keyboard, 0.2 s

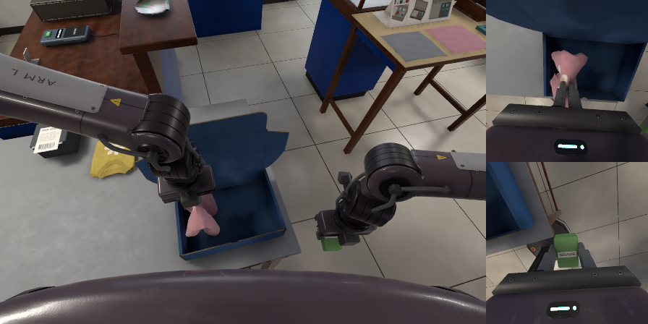R 221 589 157, 0 100 0, 100 0 5, 42. L -118 524 224, -1 100 7, 97 0 24, 5. Base. Head 0 57. Camera 717, 0 84 54, 100 0 0

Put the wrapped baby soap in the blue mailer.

R> x4 L> a8 f8 s2 x1
